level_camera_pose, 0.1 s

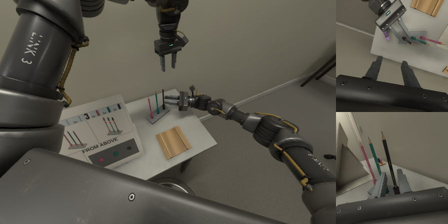R -9 455 449, -99 -1 11, 11 -1 99, 26. L 2 295 515, 1 100 -1, -86 0 -52, 46. Base. Head 14 52. Camera 550, 0 78 62, 100 0 0
R498614362401499511511499599026 L501574379501600499414500448046 B500500500 E500500

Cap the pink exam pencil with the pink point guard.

R507611361401504511510499599026
